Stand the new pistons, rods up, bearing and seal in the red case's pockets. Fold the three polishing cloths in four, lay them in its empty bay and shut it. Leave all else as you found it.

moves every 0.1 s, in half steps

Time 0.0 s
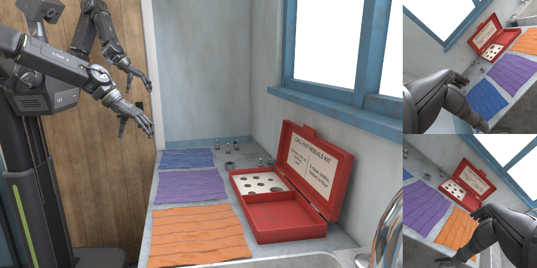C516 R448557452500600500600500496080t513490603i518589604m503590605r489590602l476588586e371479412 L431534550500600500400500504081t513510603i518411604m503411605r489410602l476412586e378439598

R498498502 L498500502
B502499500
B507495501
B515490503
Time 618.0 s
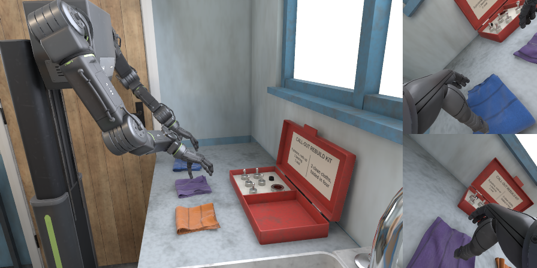C516 R496613497519598500598481500067t512499605i518580605m503579605r489580602l477579590e447549427 L480607552500600500400500490081t512510603i518411604m503411605r489410602l477413586e409522592

R497476472498480506500
R494482466498474504500
R494488456498468504500
R495492448498462506500
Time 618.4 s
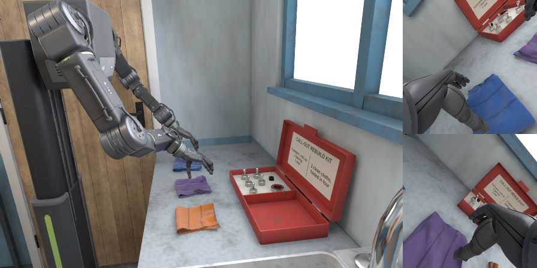C516 R496610491516599501597484516070t512498605i518581605m503580605r489581602l477578590e449548417 L480607552500600500400500490081t512510603i518411604m503411605r489410602l477413586e409522592

R495492442498458506500
R495492440498458504500e527464410
R493492438498458504500
R493494438498458506500
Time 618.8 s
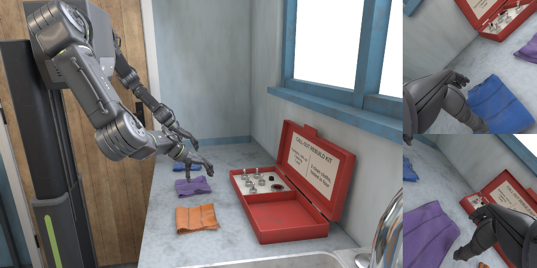C516 R495609481513599504591487540070t512498605i518581605m503580605r489581602l477578590e453543402 L480607552500600500400500490081t512510603i518411604m503411605r489410602l477413586e409522592

R493494438498456506500
R493492438498456506500
R495492438498456506500
R495494440498458506500
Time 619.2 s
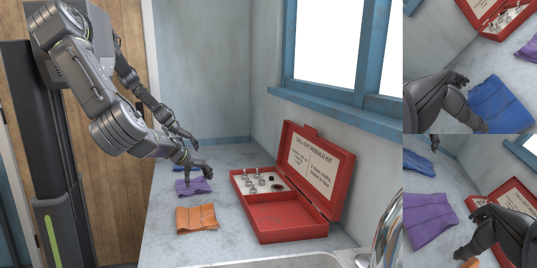C516 R493608471508600505577490563070t512498605i518581605m503580605r489581602l477578590e456535389 L480607552500600500400500490081t512510603i518411604m503411605r489410602l477413586e409522592

R495496442498460506500
R495498446498460504500
R495500448498460504500
R497502450498458502500
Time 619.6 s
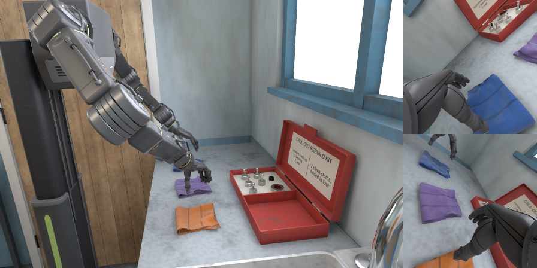C516 R493608463505600505563492578070t512498605i518581605m503580605r489581602l477578590e460526381 L480607552500600500400500490081t512510603i518411604m503411605r489410602l477413586e409522592

R499504450498458502500
R497506452498458502500
R497506452498458502500
R498506454496456500500
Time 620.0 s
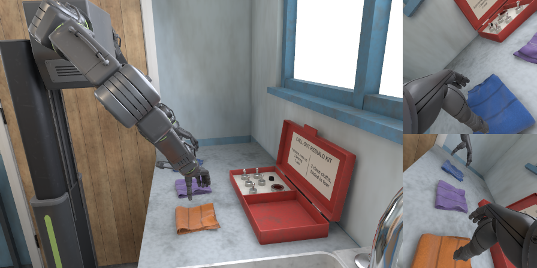C516 R492609454503600506538494592070t512498605i518581605m503580605r489581602l477578590e466516378 L480607552500600500400500490081t512510603i518411604m503411605r489410602l477413586e409522592

R499506452496456500500
R499508452496456500500
R499508452496458502500
R499508452496458502500
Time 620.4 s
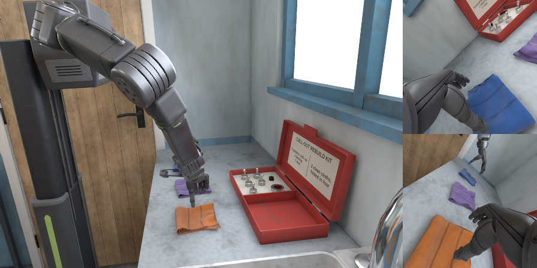C516 R492610446502600504514496599070t512498605i518581605m503580605r489581602l477578590e474507381 L480607552500600500400500490081t512510603i518411604m503411605r489410602l477413586e409522592

R500510456496460502500
R498512464498464502500
R497516476498476500500
R497522486498488500500
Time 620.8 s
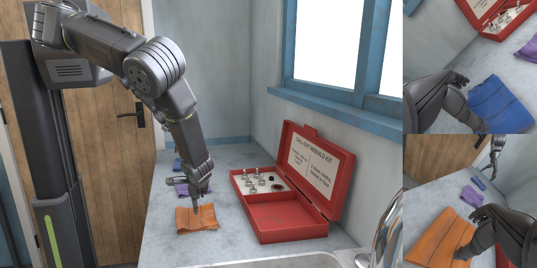C516 R492613440500600503495497600070t512498605i518581605m503580605r489581602l477578590e479504386 L480607552500600500400500490081t512510603i518411604m503411605r489410602l477413586e409522592

R496524492
R498522496
R498516498
R498508500
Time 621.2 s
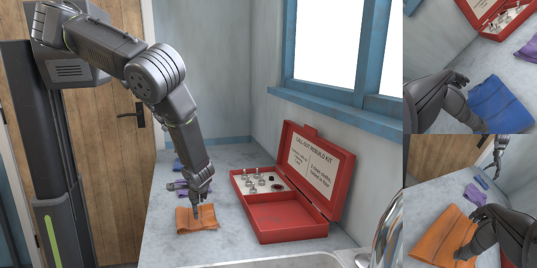C516 R492616440500600503494497600070t512498605i518581605m503580605r489581602l477578590e478507388 L480607552500600500400500490081t512510603i518411604m503411605r489410602l477413586e409522592

hold
hold
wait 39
R498506500
R496512502
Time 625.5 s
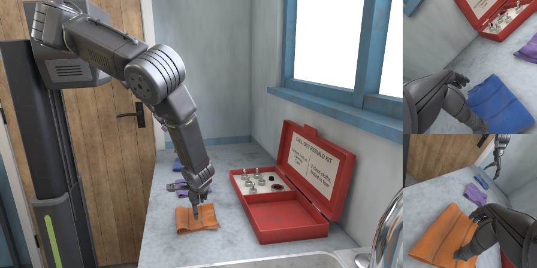C516 R492617440500600503494497600070t512498605i518581605m503580605r489581602l477578590e478507388 L480607552500600500400500490081t512510603i518411604m503411605r489410602l477413586e409522592

R496516502
R494518502
R496518502498500500500
R494518502
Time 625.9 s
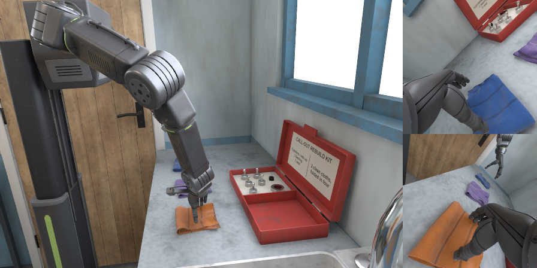C516 R491620440500600502494498600070t512498605i518581605m503580605r489581602l477578590e478510389 L480607552500600500400500490081t512510603i518411604m503411605r489410602l477413586e409522592

R496516502
R496514502
R498510500
R498508498
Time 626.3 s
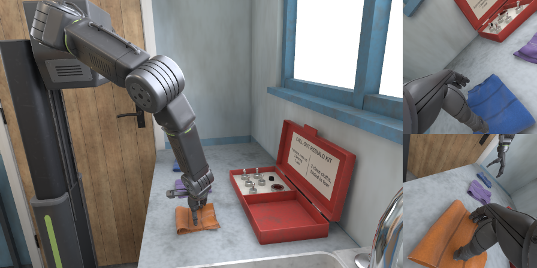C516 R491623441500600502494498600070t512498605i518581605m503580605r489581602l477578590e477512391 L480607552500600500400500490081t512510603i518411604m503411605r489410602l477413586e409522592

R498506498
R498506498
R498506500
hold
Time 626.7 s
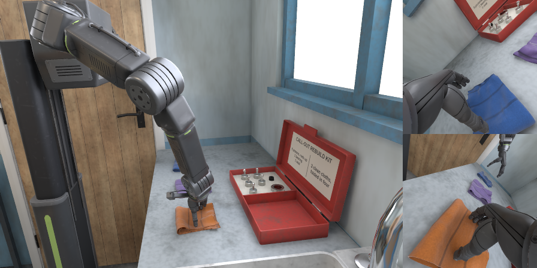C516 R491624441500600502494498600070t512498605i518581605m503580605r489581602l477578590e477513391 L480607552500600500400500490081t512510603i518411604m503411605r489410602l477413586e409522592

R500502498500504500500
R500502496500508500500
R502502494500516500500t501501500
R502502492500524500500
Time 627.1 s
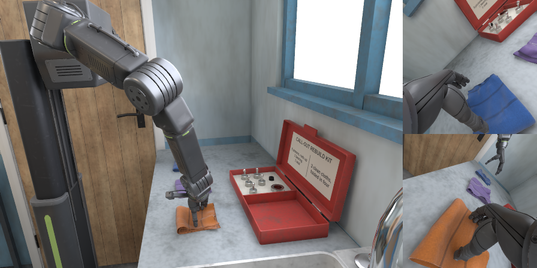C516 R492624440500600501500499600069t512498605i518581605m503580605r489581602l477578590e477514391 L479607552500600500400500490081t512510603i518411604m503411605r489410602l477413586e409522592

R501502490500530500500
R499502490500532500500
R499502490502532500500
R501502490502532500500t502500500
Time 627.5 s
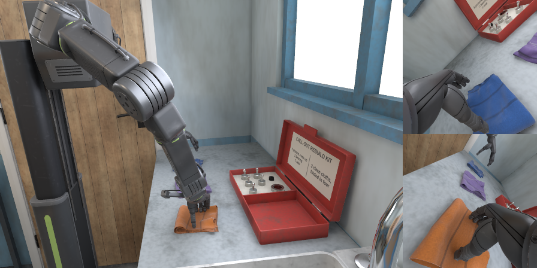C516 R492624439500600501518499598070t512498604i518581605m503581605r489581602l477578590e472515385 L479607552500600500400500490081t512510603i518411604m503411605r489410602l477413586e409522592

R502502492502530500500
R501502490500532500500
R501502490500532498500
R501502490500532498500
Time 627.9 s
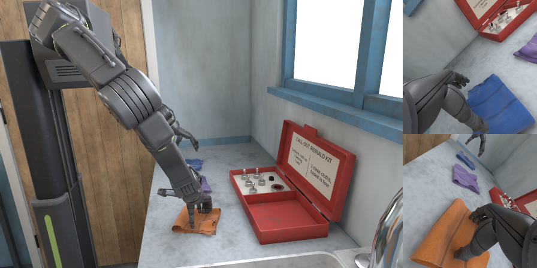C516 R493624438500600501535499594070t512498604i518581605m503581605r489581602l477578590e467518380 L480607552500600500400500490081t512510603i518411604m503411605r489410602l477413586e409522592

R499502490502532500500t503500500
R501502490502532500500
R502502492502530500500t503499500
R501502490500530498500m500500501
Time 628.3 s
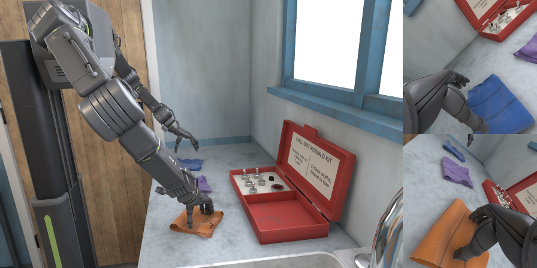C516 R493624437500600501551499586070t513498604i518581605m503581605r489581602l477579590e459522376 L479607552500600500400500490081t512510603i518411604m503411605r489410602l477413586e409522592

R501502490500532498500
R501502490500532498500
R501502490500532500500
R501502490500532500500t501500501
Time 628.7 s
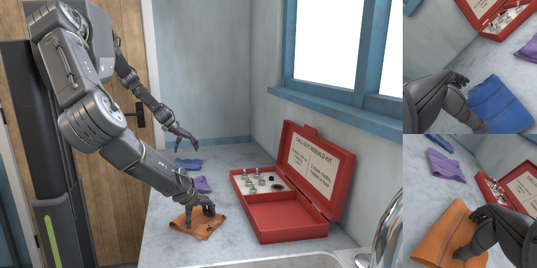C516 R494624436501600501566499575070t514498604i518581605m504581606r489581602l477579590e450527374 L479607552500600500400500490081t512510603i518411604m503411605r489410602l477413586e409522592

R501502490500532500500m500499500
R501502490500532498500
R501502490500532498500t500501500i500499500m500501500r500498500l500501500
R501502490500532498500t500508501i500495501m500499500r500495500l500498501e462524506
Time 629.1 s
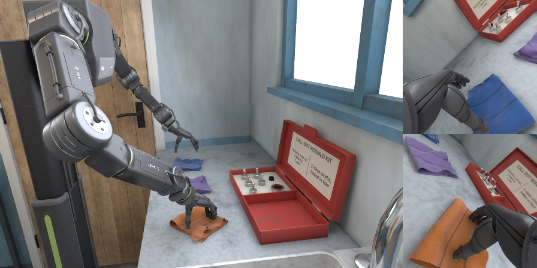C516 R494624434501600501577499564070t513498605i518581605m504581606r489581602l477579590e442532374 L480607552500600500400500490081t512510603i518411604m503411605r489410602l477413586e409522592

R501502490500532500500t500516501i499491501m500496500
R502502492500532500500t501520501i499490501m500495500
R502504492502532498500t501516500r500498500
R504504494502532498500t501508500i500498500r500497500l500499500
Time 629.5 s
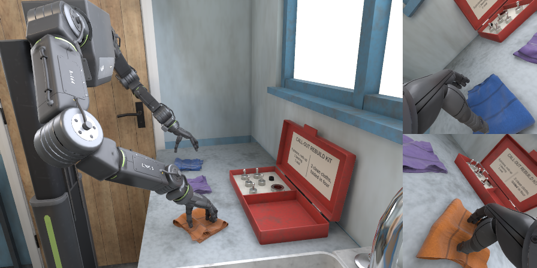C516 R495623433501600500589499546050t512511606i517570607m504577606r489576602l477577591e437534375 L479607552500600500400500490081t512510603i518411604m503411605r489410602l477413586e409522592

R504504492500532498500t501501499i500502499l500498501
R504504492500532498500t501498499r500497500
R504504492500532498500t501497499r500497500l500497500
R502504492500530498500t501499500i501500500m499497500r500495500l500495500
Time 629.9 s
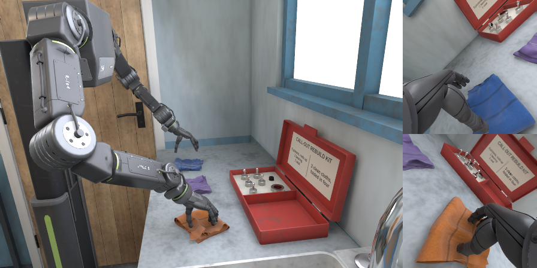C516 R496624432501600500596499529053t512508605i517572606m504576606r489572602l477573592e432538377 L480607552500600500400500490081t512510603i518411604m503411605r489410602l477413586e409522592

R502504492500530498500t501499500i500499500l500496500
R500504492500532498500r500497500
R500504492500532498500t501499500l500499500
R502504492500530498500r500498500l500499500
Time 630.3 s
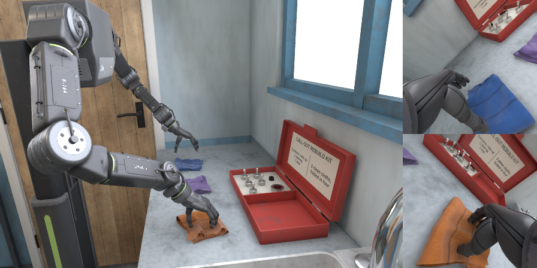C516 R496624430501600500599499512052t511507605i517571606m503574606r489568602l477570592e428541380 L479607552500600500400500490081t512510603i518411604m503411605r489410602l477413586e409522592

R500504494500522500500
hold
hold
Rt502499500
hold
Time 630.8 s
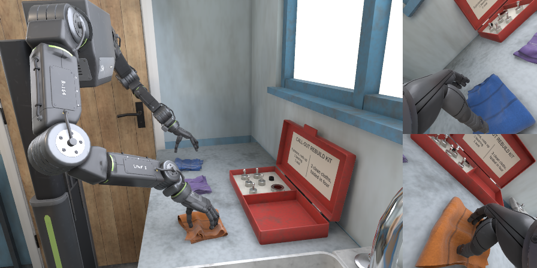C516 R497624430501600500600499505053t511506605i517571606m503574606r489567602l477568592e427542382 L480607552500600500400500490081t512510603i518411604m503411605r489410602l477413586e409522592

hold
hold
hold
hold
hold
Rl500499500
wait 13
R496502500i500501500r500501500l500501500
R494500500t502498500i500502500m500501500r500504500l500504500
Rt502494500i500507500m500505500r500511500l500510498
R494500498t501497500i500504500m500502500r500508500l500504500
R494500498t501491500i500507500m500507500r500510500l500509497
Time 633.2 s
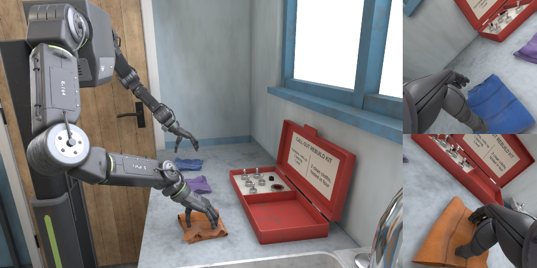C516 R496624430501600500600499505061t512503605i517577606m503577606r489576602l477576591e426542381 L480607552500600500400500490081t512510603i518411604m503411605r489410602l477413586e409522592

R494500498t501491500m500507500
Rt501492499m500506499
Rt501495499m500504499
R498496500t500503501i500499500m500499500r500496500l500497502
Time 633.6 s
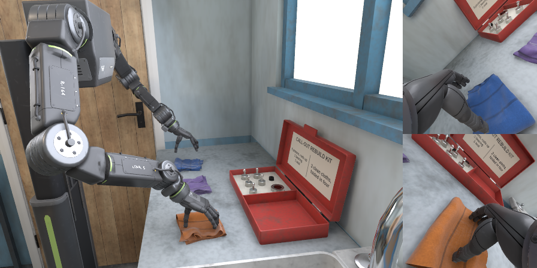C516 R495624430501600500600499505075t513495604i517581606m503584605r489582602l477582589e426542381 L480607552500600500400500490081t512510603i518411604m503411605r489410602l477413586e409522592

R498492500t500513502i500495501m500495501r500495500l500496502
R498484500t500520502i500491501m500493501
R498480500t500519500i500491501m500494500
R500474498t500491498i500506499m500502500r500505500l500503499
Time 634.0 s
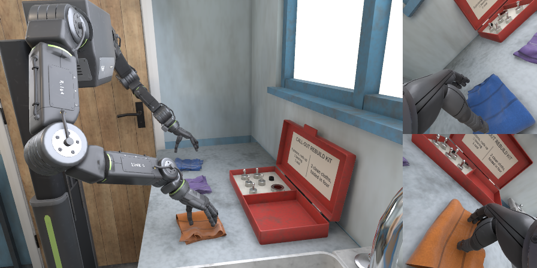C516 R495621430501600500600499505048t513514606i517572607m503577606r489577602l477579590e426542380 L480607552500600500400500490081t512510603i518411604m503411605r489410602l477413586e409522592

R502474498l500504498
R502480500
hold
hold
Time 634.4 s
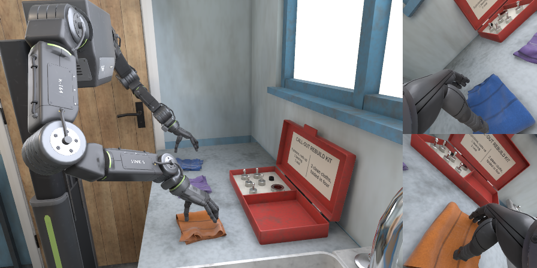C516 R496618430501600500600499505070t513498605i517582606m503581606r489582602l477580590e426541379 L480607552500600500400500490081t512510603i518411604m503411605r489410602l477413586e409522592

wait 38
Re506500494
hold
Re505510488 L500496500e498508508
R500496500e503518484 Le499512512
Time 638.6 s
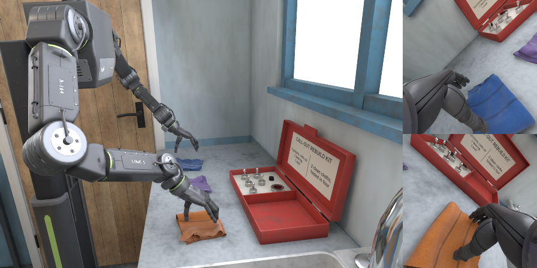C516 R496618430501600500600499505071t513498604i517582606m503581606r489582602l477580590e427541378 L480607552500600500400500490081t512510603i518411604m503411605r489410602l477413586e409522593

Re503524480 Le499516514
Re503526480 Le501518516
Re503530480 Le501518516
Re503532480 Le501520518
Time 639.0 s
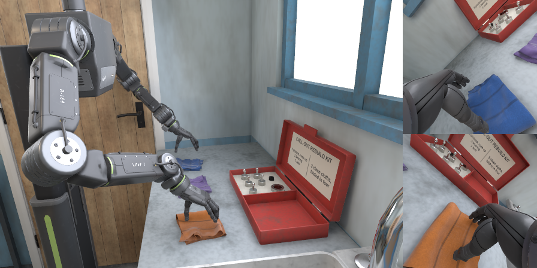C516 R496618430501600500600499505071t513498604i517582606m503581606r489582602l477580590e427545375 L480607552500600500400500490081t512510603i518411604m503411605r489410602l477413586e409525595

Re503532480 L498498498e501520516
R498500500e505532482 Le501520516
Re505528482 Le501518514
Re505526486 L498500500e501516512
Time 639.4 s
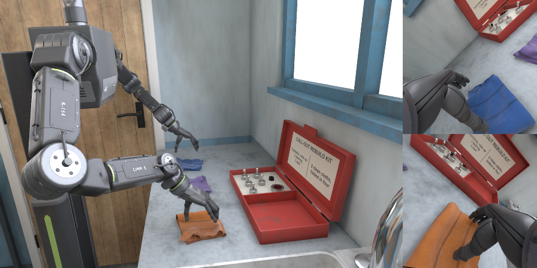C516 R496618430501600500600499505071t513498604i517582606m503581606r489582602l477580590e428551371 L480607552500600500400500490081t512510603i518411604m503411605r489410602l477413586e409529598

R498500498e503520488 Le500514508
Re502514492 L498502500
hold
hold
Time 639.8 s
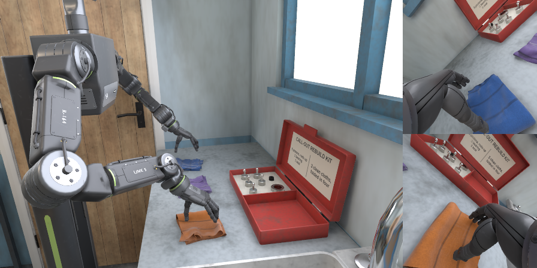C516 R496618430501600500600499505071t513498604i517582606m503581606r489582602l477580590e428554370 L480607552500600500400500490081t512510603i518411604m503411605r489410602l477413586e409530599

hold
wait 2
R506500502500498500500t500502500r500499500l499498501
R516498501500494502500t500507500i500494500m500494500r500493500l500494502
R524496503500492506500t500512500i500489500m500489500r500488500l500495502
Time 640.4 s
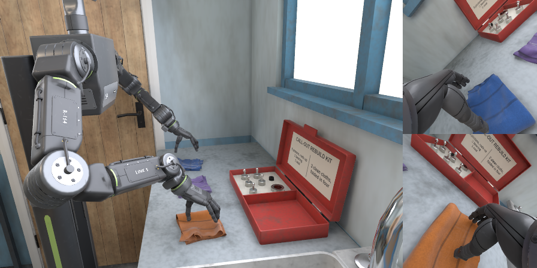C516 R498618430500600500600500507063t513502605i517578606m503578606r489578602l477576591e429554370 L480607552500600500400500490081t512510603i518411604m503411605r489410602l477413586e409530599

R530496502500492506500t500505500i500490500m500489500r500489500l500496501
R530496502500490508500t500505500i500497500m500495500r500495500l500496500
R530498502500490506500t500503500i500497500m500497500r500498500
R528498503500492506500t500505500i500499500m500499499
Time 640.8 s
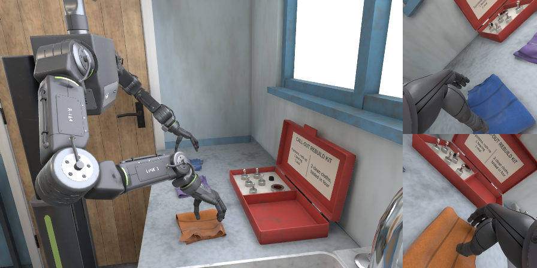C516 R503618430496600500599504512048t513509605i517571606m503569606r489570602l477571592e434553371 L480607552500600500400500490081t512510603i518411604m503411605r489410602l477413586e409530599

R524502501500494504500t500515498i500492499m500495498
R520504501500494504500t500501500i501500500m500499500
R518506501500494504500i501500500m500501501
R516508501500496504500t500493501i500502500m500502501
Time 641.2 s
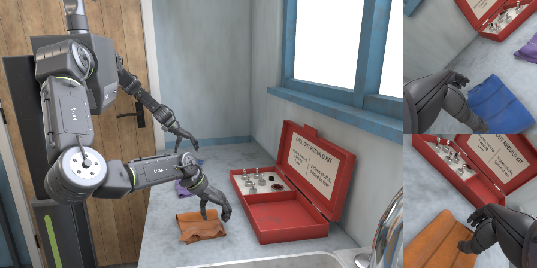C516 R507619431493600499599507516043t513512604i518568606m503568606r489569602l477571592e438553372 L480607552500600500400500490081t512510603i518411604m503411605r489410602l477413586e409530599

R512510499498498504500
R508512500
R504512498
R500512500
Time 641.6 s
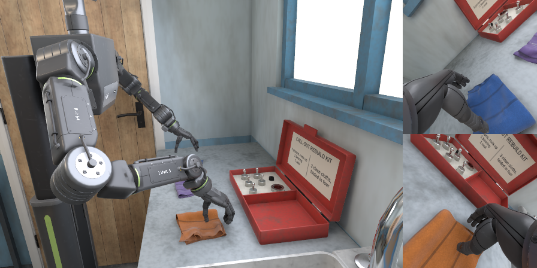C516 R508621431492600499598509516046t513510605i517569605m503568606r489569602l477571592e439554374 L480607552500600500400500490081t512510603i518411604m503411605r489410602l477413586e409530599

R498512500
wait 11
R498500498
hold
hold
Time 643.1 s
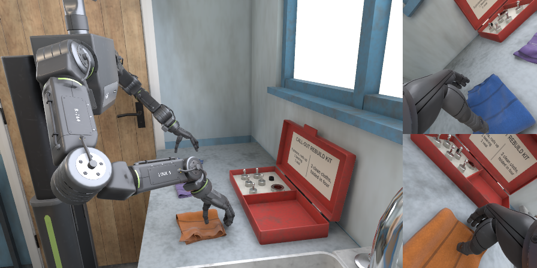C516 R508622431492600499598508516046t513510605i517569605m503568606r489569602l477571592e439554374 L480607552500600500400500490081t512510603i518411604m503411605r489410602l477413586e409530599

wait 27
R498502500
R498504498500498500500
R498506498
R498506498
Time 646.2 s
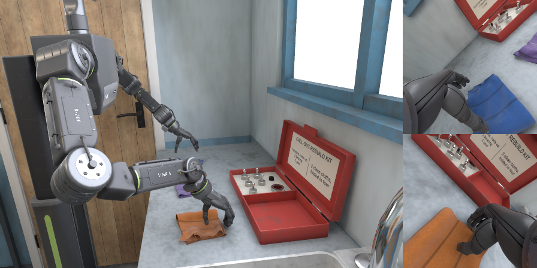C516 R508623431492600499598509517046t513510605i517569605m503568606r489569602l477571592e439555374 L480607552500600500400500490081t512510603i518411604m503411605r489410602l477413586e409530599

R498506498
R498506498
hold
hold
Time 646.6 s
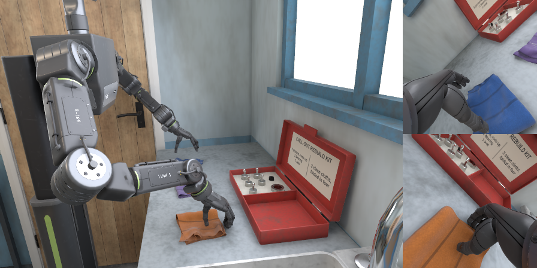C516 R508624430492600498598508517046t513510605i517569605m503568605r489569602l477571592e439555374 L480607552500600500400500490081t512510603i518411604m503411605r489410602l477413586e409530599

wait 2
R496502498t500502500i500499500m500499500r500497500l500497500
R494502498t500510499i500495500m500497500r500495500l500495500
R492502498t501518497i500491499m500495499
R490500499t501518496i500489499m500494499r500496500l500496500 L498498498
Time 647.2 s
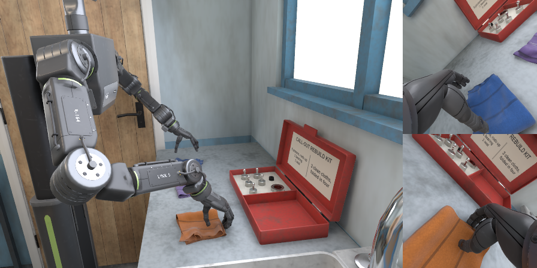C516 R508624430492600498598508517033t513519604i517564605m503566605r489565602l477567592e439555374 L480607552500600500400500490081t512510603i518411604m503411605r489410602l477413586e409530599

R490500499t502520494i500487497m500491498r500493500l500494500
R492498498t501517494i500488497m500491498r500492500l500493500
R492500498t501511496i500491498m500492499r500493500l500493500
R492500498t500504500m500495500r500494500l500494500
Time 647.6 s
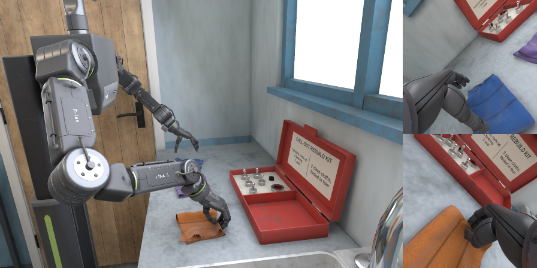C516 R506624430492600498598509517002t515539598i518551603m503555603r489557602l477559592e438555374 L480607552500600500400500490081t512510603i518411604m503411605r489410602l477413586e409530599

R492500498t500501501i500496500r500495500l500495500
R492498498m500497500r500496500l500496500
R492498498t499500501r500496500l500496500
R492498498t499502500i500495499m500497500l500497500
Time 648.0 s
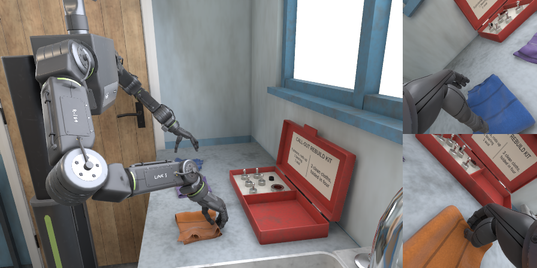C516 R505624430492600498598509517001t515538600i518551604m503552604r489552602l477553592e437555373 L480607552500600500400500490081t512510603i518411604m503411605r489410602l477413586e409530599

R492500498t500507498i499493498m500496500r500497500l500497500
R492500498t500506498
Rt500503500i500494499r500497500l500498500
Rt499499501i500496500m500498500l500498500
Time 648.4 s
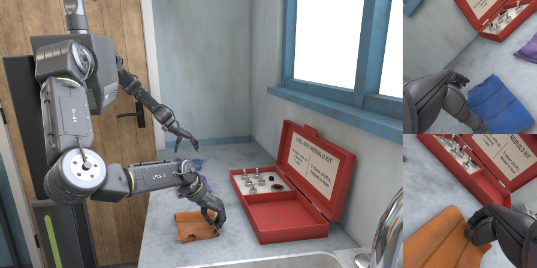C516 R504624430492600498598508517000t514538601i517551604m503551604r489549602l477550592e437554373 L480607552500600500400500490081t512510603i518411604m503411605r489410602l477413586e409530599

Rt499497501r500498500l500498500
Rt499497501i500497499m500499500l500499500
Rt499495502i500499500m500501500r500502500l500502500
R496500498t499497503i500497501m500496501r500494500l500495500
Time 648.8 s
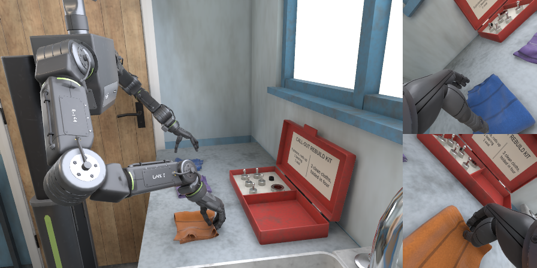C516 R504624430492600498598509517002t514535602i517549605m503549605r489547603l477548592e437554373 L480607552500600500400500490081t512510603i518411604m503411605r489410602l477413586e409530599

R494500498t499499502l500495500
R492498498t499502501i500495500m500495500r501493499l501494500
R492500498t499505500i500493499m500494500r501495499l501495500
Rt500506500i500493499m500494500
